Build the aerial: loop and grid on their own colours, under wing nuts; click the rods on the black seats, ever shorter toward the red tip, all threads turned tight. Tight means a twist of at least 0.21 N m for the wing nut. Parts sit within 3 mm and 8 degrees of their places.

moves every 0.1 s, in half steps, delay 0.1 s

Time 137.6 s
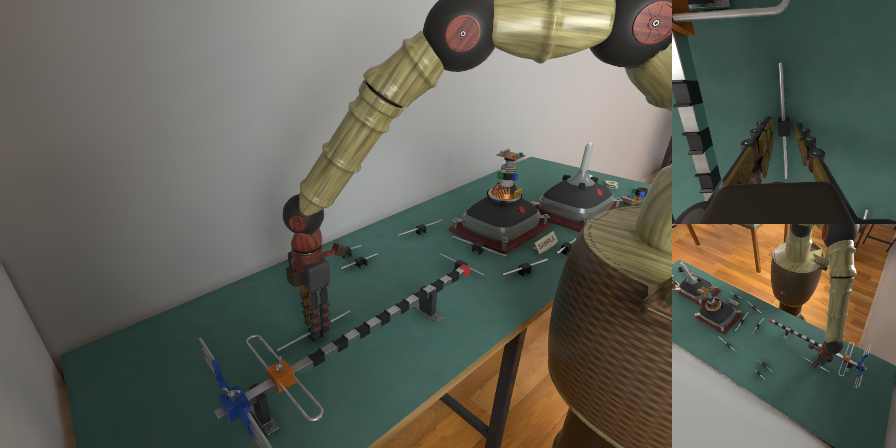C527 R484657428501600500441501581032e551507414

hold
hold
hold
R503496499
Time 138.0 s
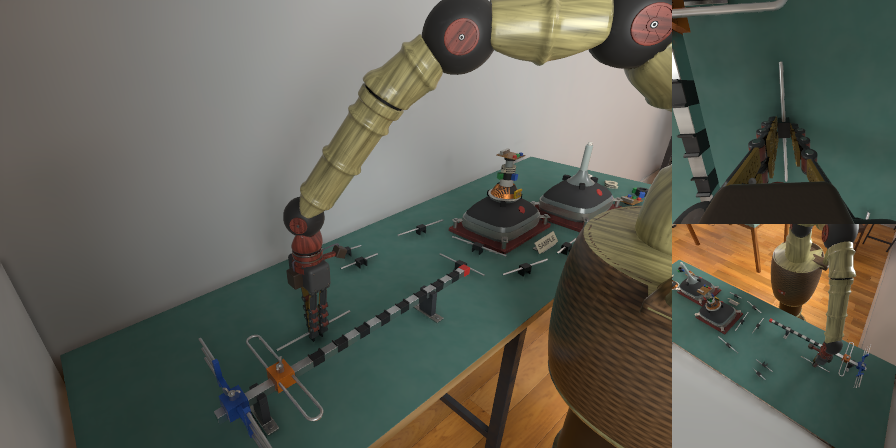C527 R484657428501600500441500581019e551507414

hold
hold
R504486498
R503472495500506500500
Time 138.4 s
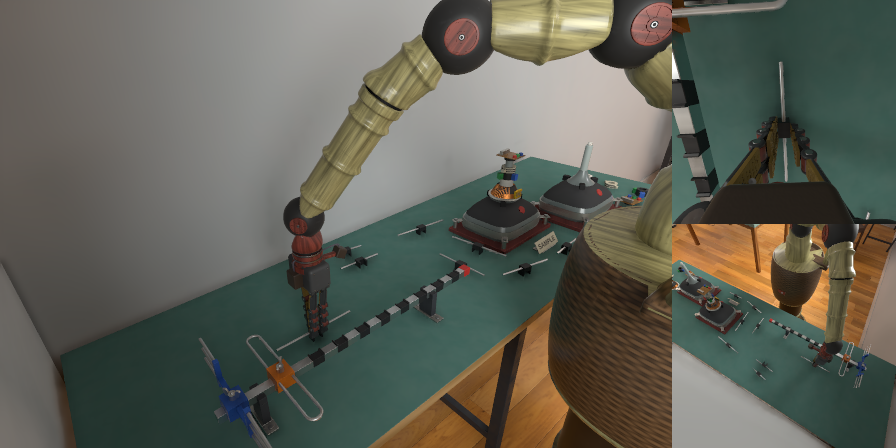C527 R484657428501600500441500581019e551507414

R503444488500516500500
R504422482500524500500
R505404477500530500500
R507402474498536499500
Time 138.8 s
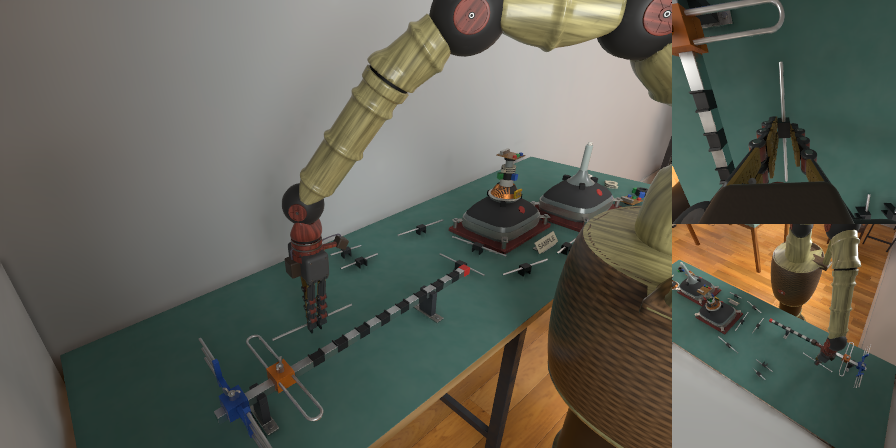C527 R484645425500600500452500588019e556495411

R505416473498538499500
R505438473498538499500
R503466472500538500500
R505486473500538500500
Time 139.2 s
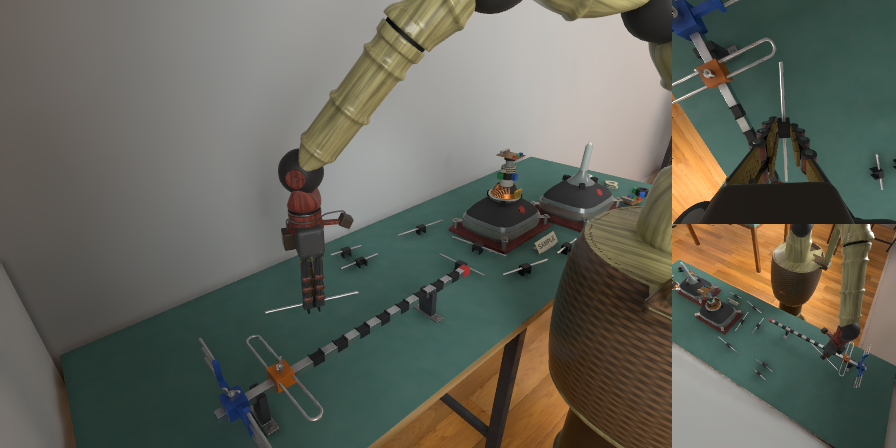C527 R485629420500600500479500598019e560486407

R505496473498538499500
R505494473498538499500
R505494473500538500500
R505496473500538500500
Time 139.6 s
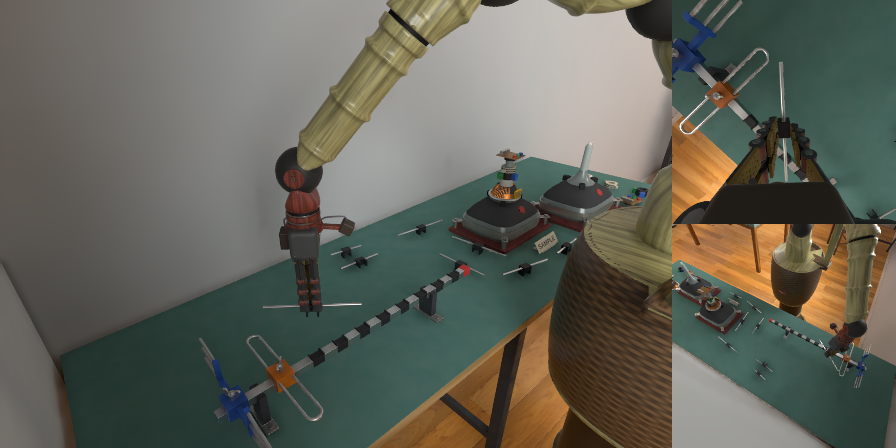C527 R485628414501600500508500600019e561485404

R506496471499536502500
R506498471499536502500
R505496473500538500500
R505498473498538499500
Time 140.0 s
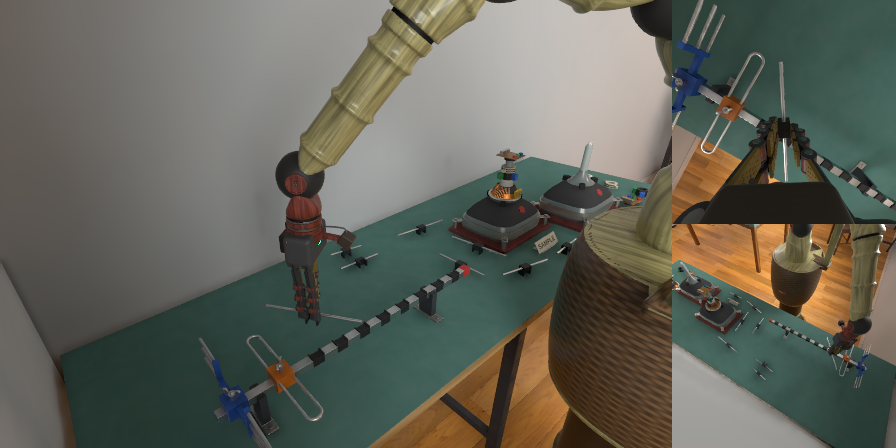C527 R486628407500600500536500593019e561484401

R505502473498538499500
R507508474500538500500
R505516473499538502500
R505522473499536502500
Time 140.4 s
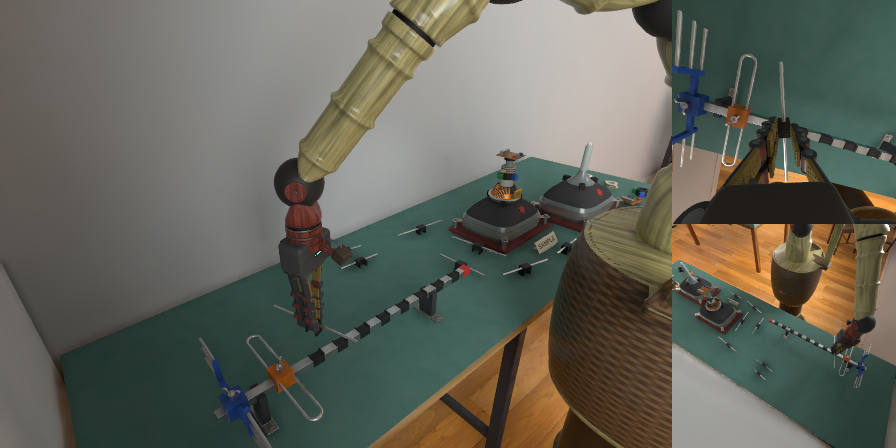C527 R486630402500600500562500579019e560485398

R506522475500532500500
R504516479500528500500
R504508486499518502500
R504502493499508502500
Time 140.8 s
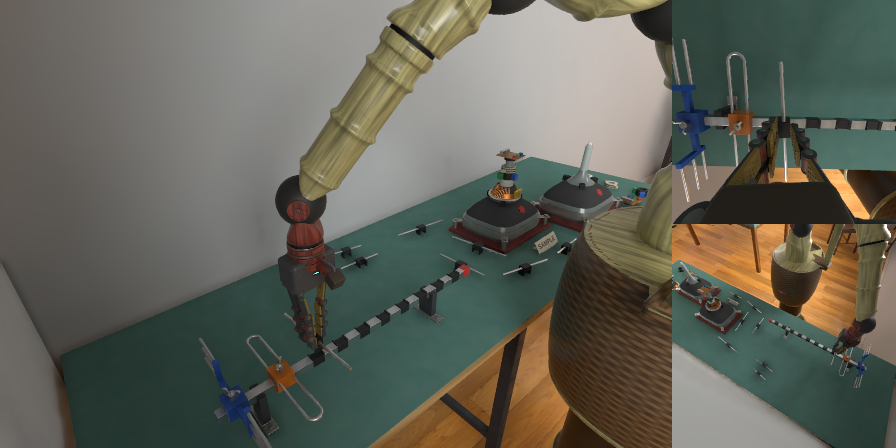C527 R487635397500600500578500562019e559488395

hold
hold
R503496499500500500500
hold
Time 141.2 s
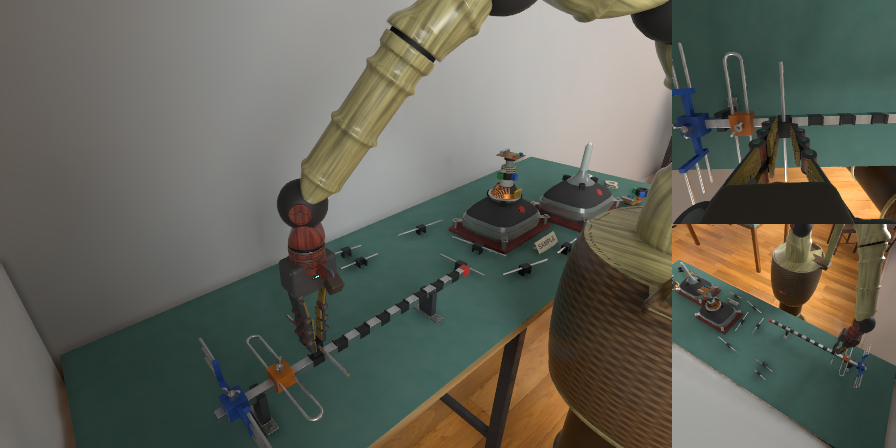C527 R487636396500600499580500561019e559488395

R503498499
R503504499500502500500
R503510502
R503512502
R503512499
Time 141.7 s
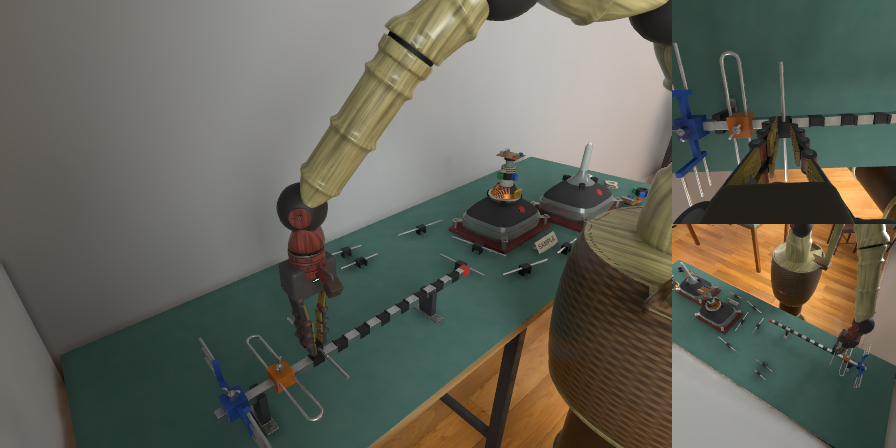C527 R487638396500600499580500560019e558490396

R503512499
R503514499
R503518499
R503520499
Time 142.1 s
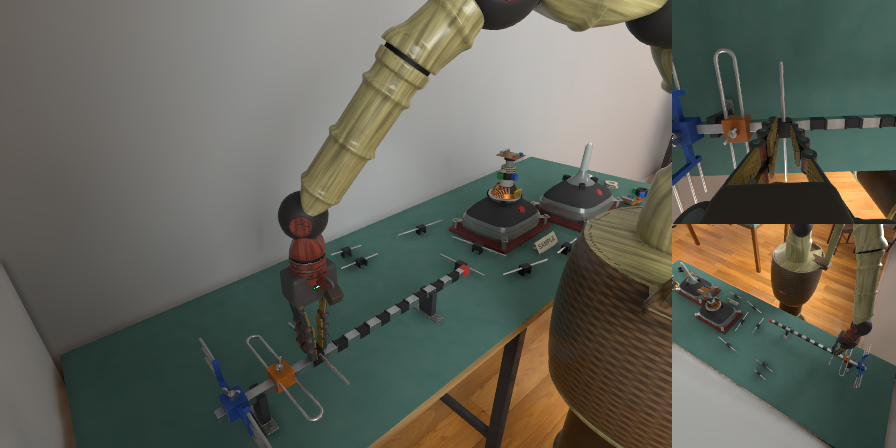C527 R487642396500600499580500560019e556493396

R503520499
R503526499
hold
hold
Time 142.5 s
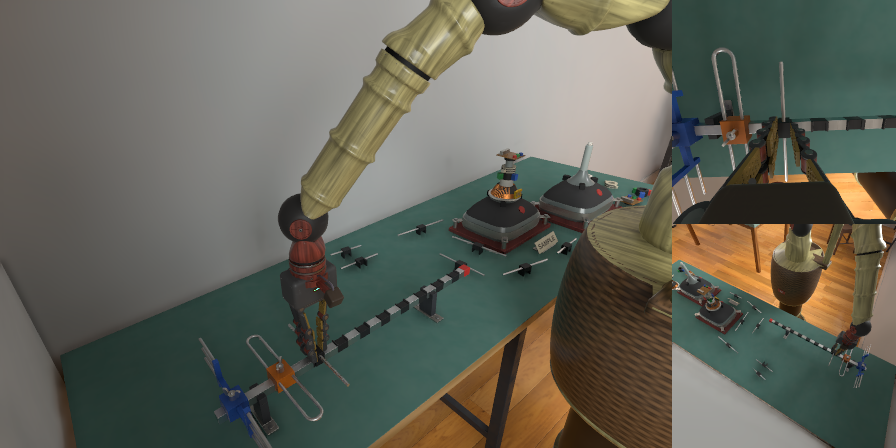C527 R487642396500600499580500560019e555494396

R503518499
R503510499
R503500499
R503494499
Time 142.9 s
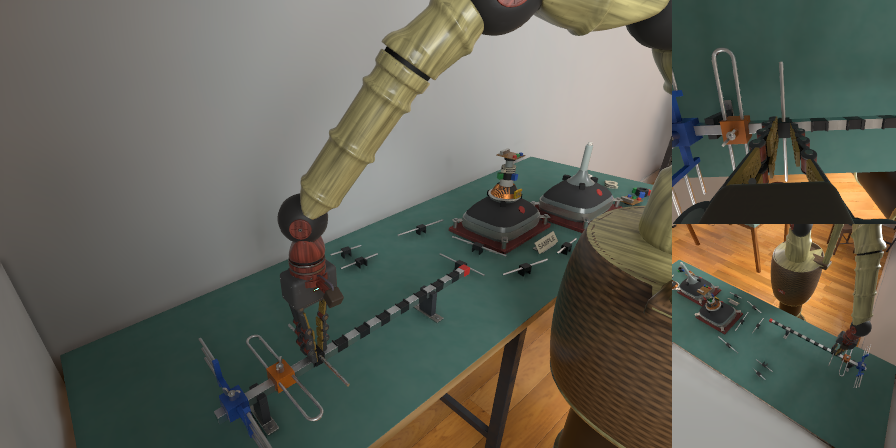C527 R487642396500600499580500560019e556493396

R503492499
hold
hold
R503492499502500501515
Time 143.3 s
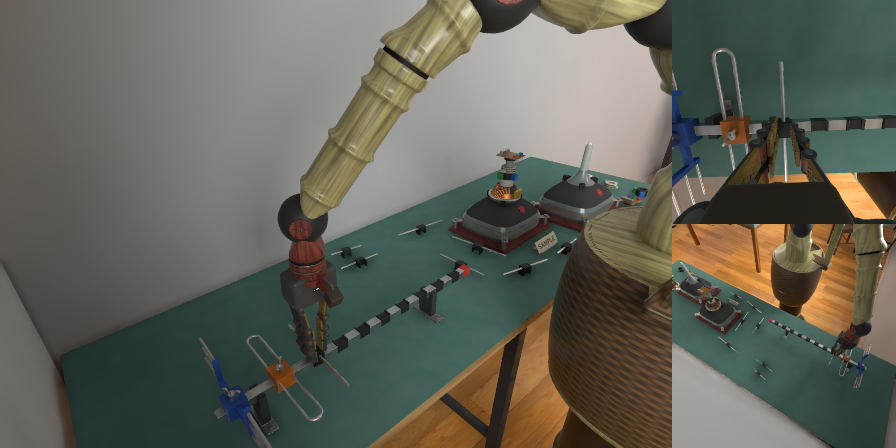C527 R487642396500600499580500560019e556493396

hold
hold
hold
R503492499
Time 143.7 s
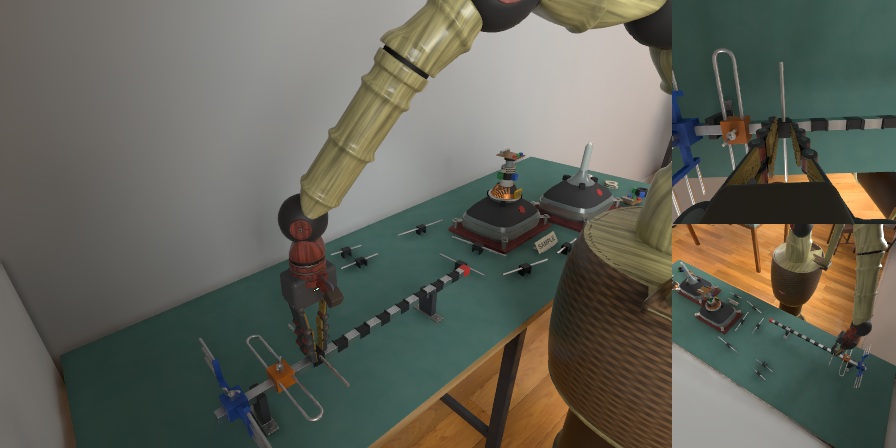C527 R487642396500600500580500560026e556492395

hold
hold
hold
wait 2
R504486500
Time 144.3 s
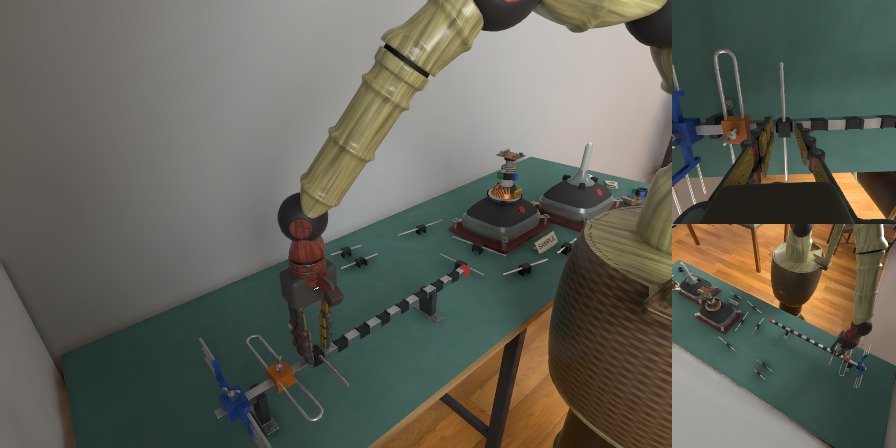C527 R487642396500600500580500560034e556492395

R504476500
R508464510500498500500
R518460525500494500500
R530470551500486500500
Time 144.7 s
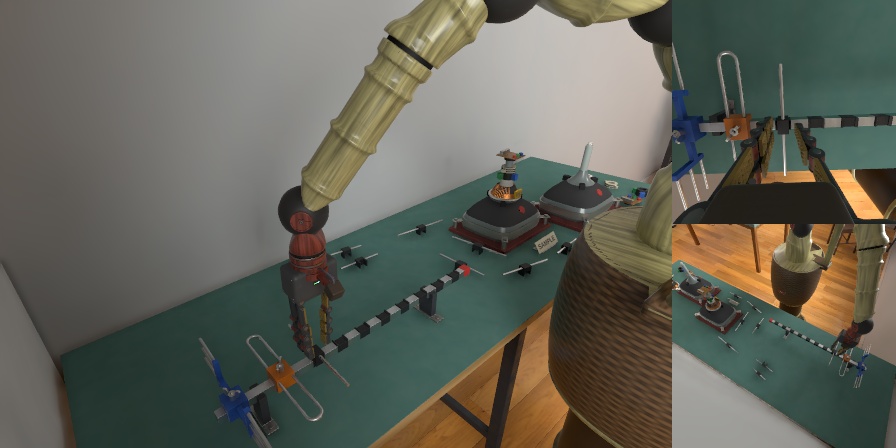C527 R488636398500600500579500561034e559487397

R543486575500480500500
R551496590500476500500
R554496596500474500500
R557496595501472498500
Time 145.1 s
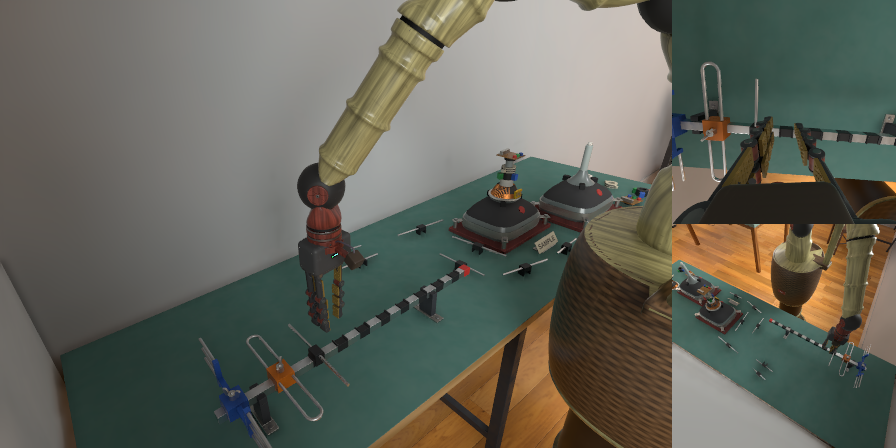C527 R497634415500600499569501573034e565483407

R557496595503472499500
R554496596503474499500
R555498597501474498500
R555496597501474498500
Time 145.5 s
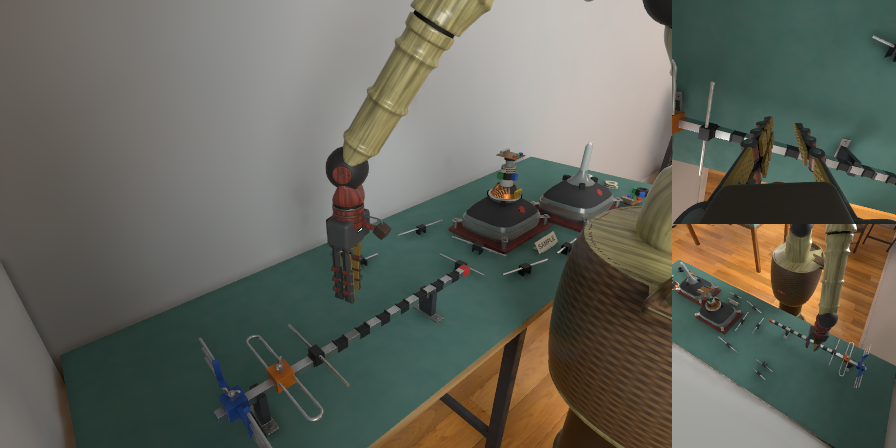C527 R508634436500600499552501585034e570480420

R557496598503474499500
R555496597503472499500
R557496595503472499500
R555496597503474499500
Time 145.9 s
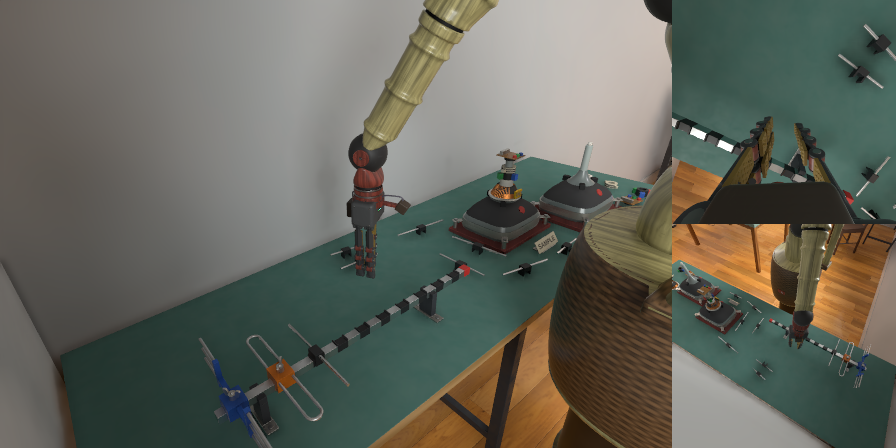C527 R520634458500600499534501594034e577479432

R555496597503474499500
R554496596503474499500
R555498597501474498500
R555498597501472498500
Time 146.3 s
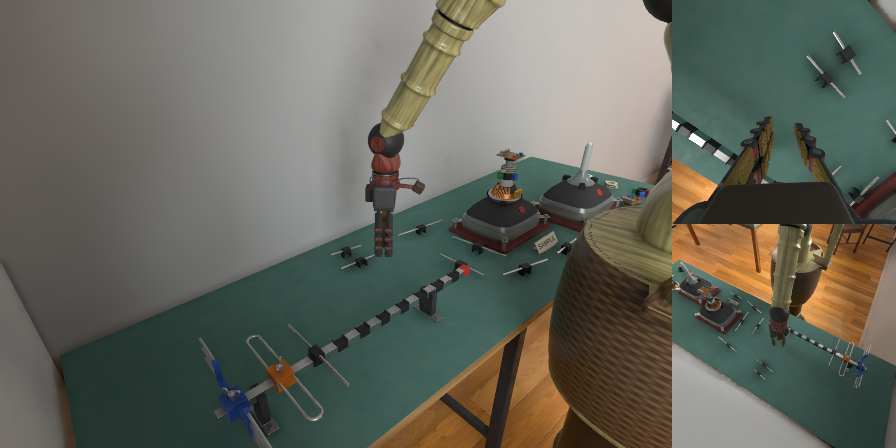C527 R532634479500600499514501599034e583480444

R555496597502472501500
R555496597502474501500
R555496597503474499500
R555502594503474499500
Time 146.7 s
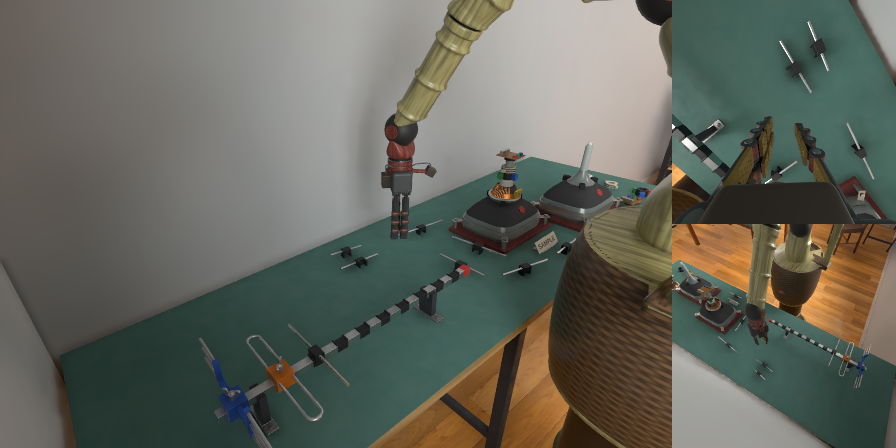C527 R543634501500600499493501600034e591483455

R554508596503474499500
R555522594501474498500
R551532592503474499500
R551540590503474499500
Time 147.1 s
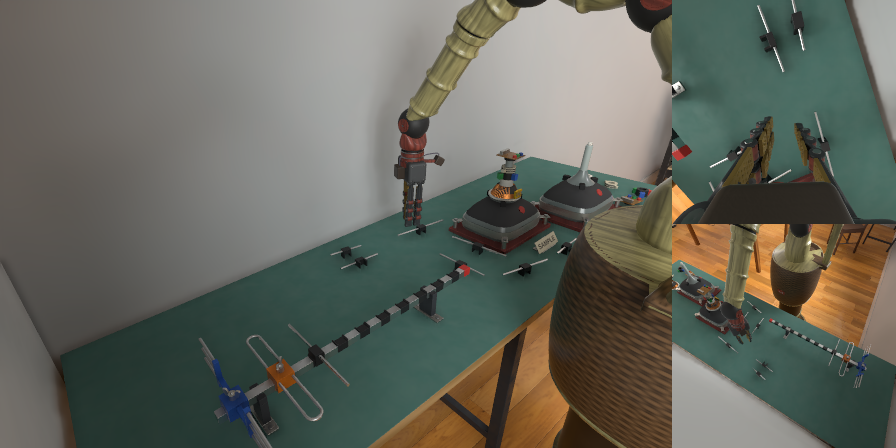C527 R555638522500600499474501596034e596491468

R551544585503476499500
R545542579503478499500
R538534568503482499500
R527522544503488499500
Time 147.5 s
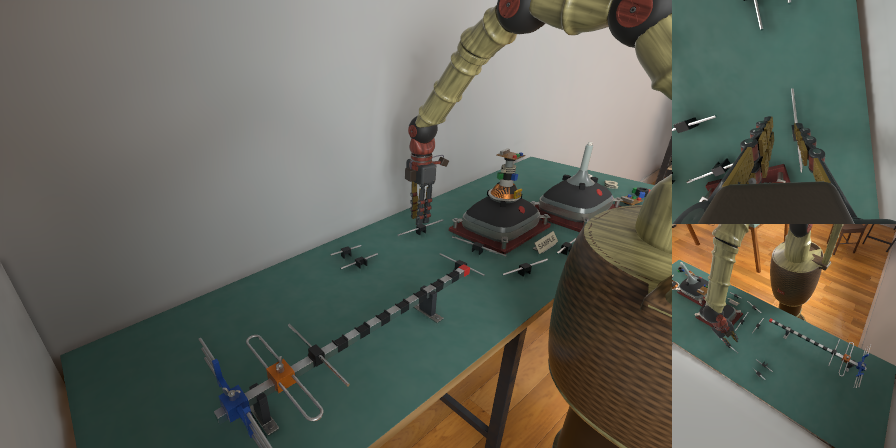C527 R565648541500600499457501590034e601503479

R513510522502494501500
R503500507
hold
hold
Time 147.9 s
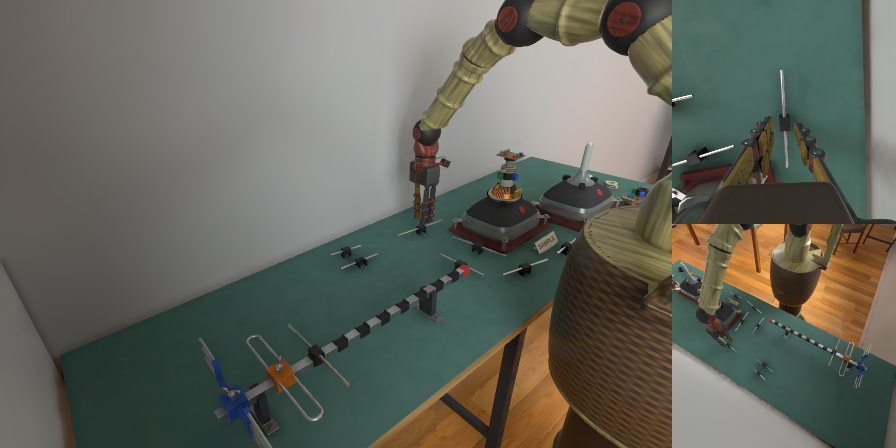C527 R567650546500600499453501588034e602505481

hold
hold
R499498497
hold
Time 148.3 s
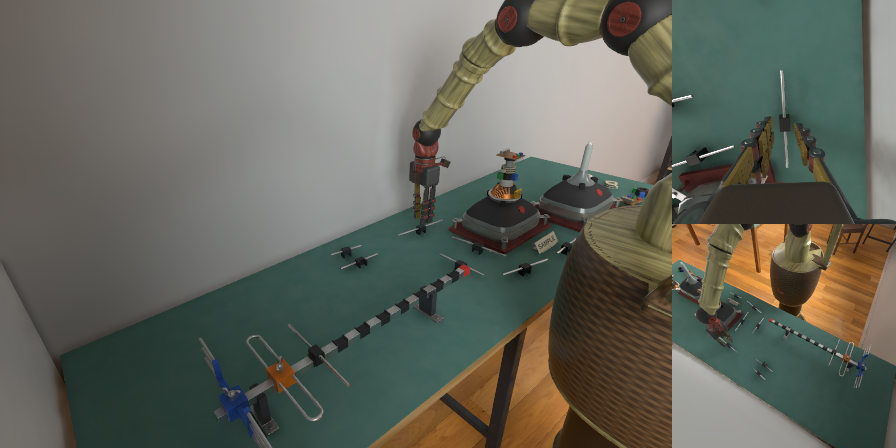C527 R567651546500600500453500588034e602505481

hold
hold
R503506502500498500500
R505516503
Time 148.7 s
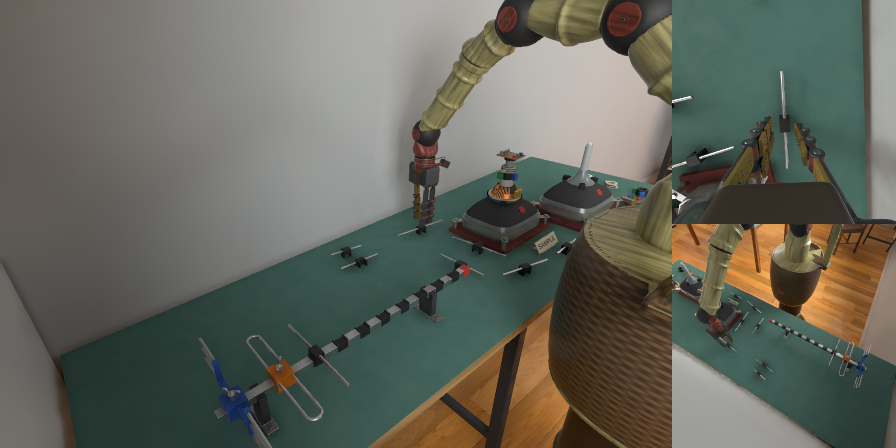C527 R567651546500600500453500588034e602506481

R504522500500498500500
R503522499502498501475
R501516498
R501510498
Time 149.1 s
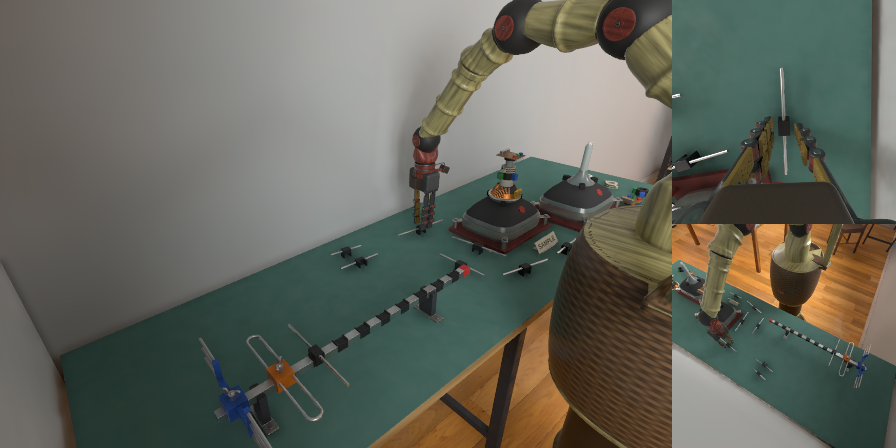C527 R567657546500600500452500587034e601510482

R501504498
hold
hold
hold
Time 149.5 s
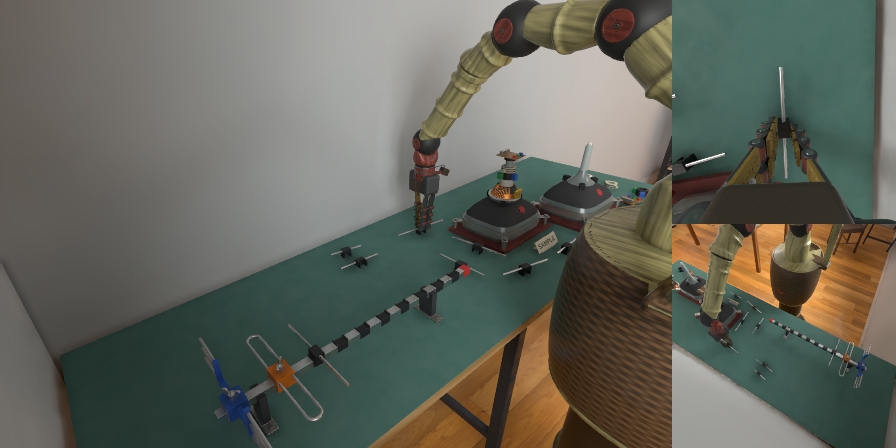C527 R567658546500600500452500587020e601510482

hold
hold
R501486498
R500472496
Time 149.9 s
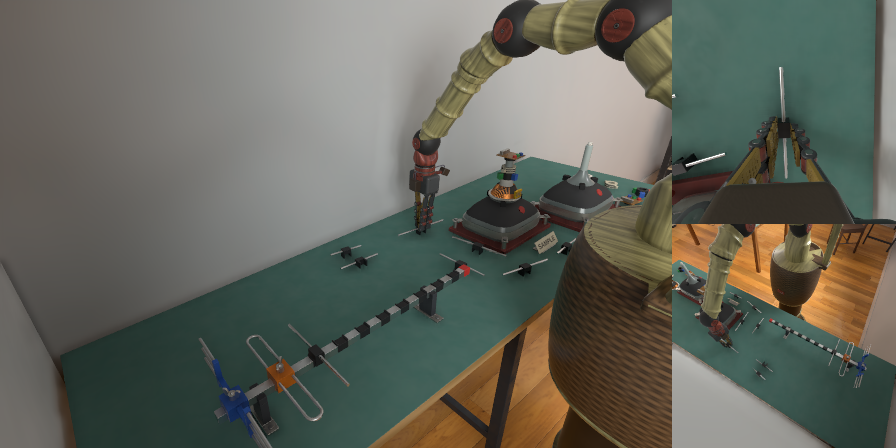C527 R567657546500600500452500587019e601510482

R496444488500504500500
R490422475500508500500
R480410455498512499500
R473416437498518499500
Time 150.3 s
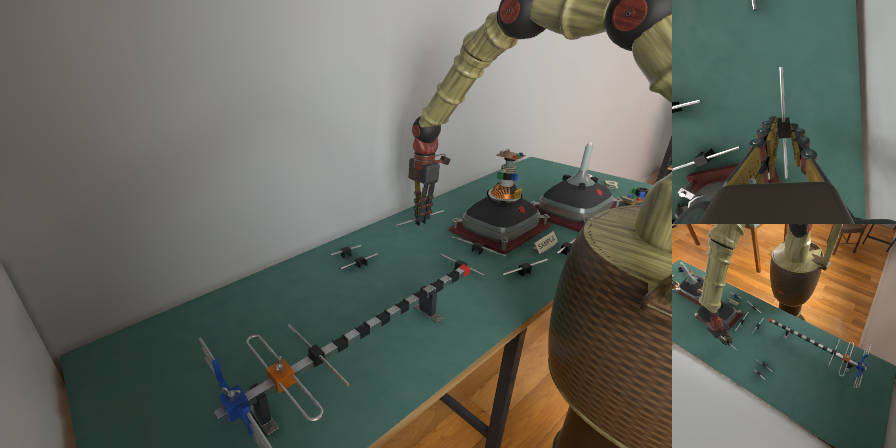C527 R565642541500600501456499590019e602497476

R463430423498522499500
R457446413498524499500
R454468406497526501500
R454486402497528501500
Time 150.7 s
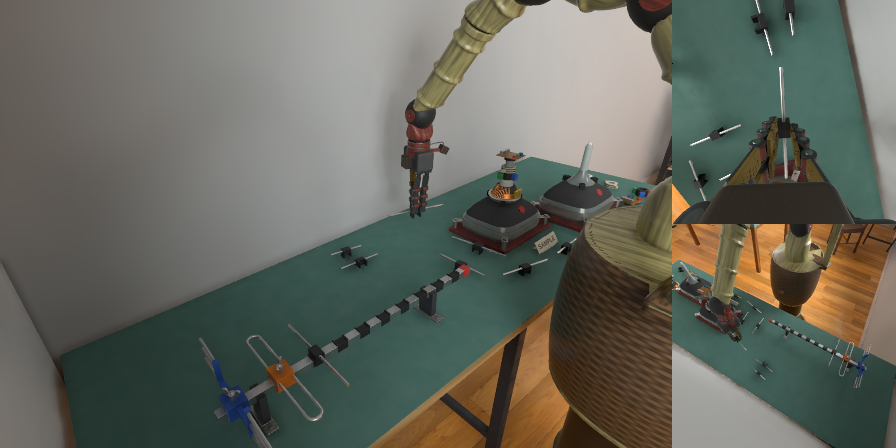C527 R556631523500600501473499596019e598484463

R454498399497530501500
R454498399499530502500
R454498399499528502500
R454496399497528501500
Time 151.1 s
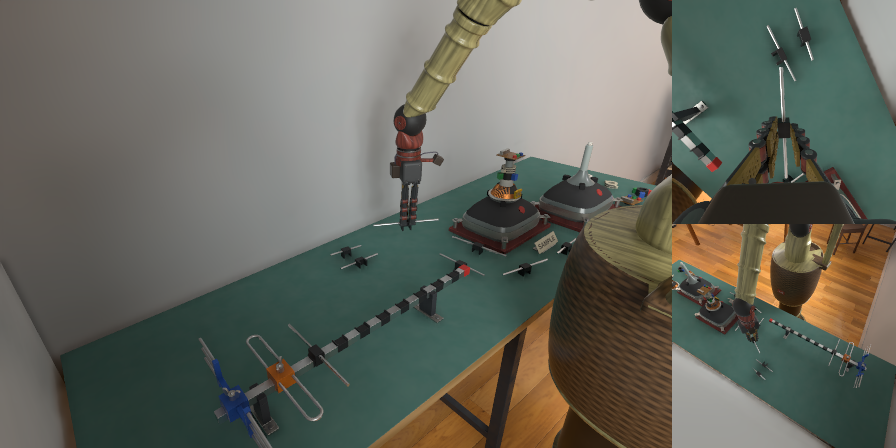C527 R545631500500600501495499600019e591479452

R453496401497530501500
R456498400497530501500
R454498402499528502500
R453496401499528502500
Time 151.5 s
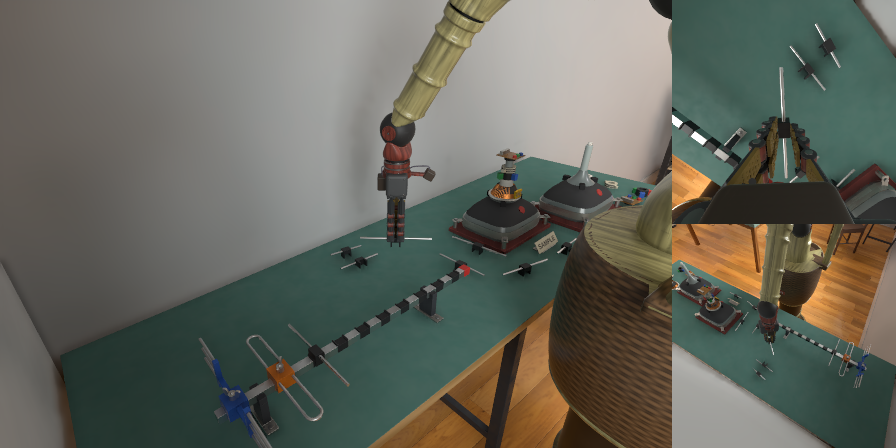C527 R535631479501600501518499598019e585477440

R453496401497528501500
R453496401497528501500
R456498400499530502500
R456498400499530502500
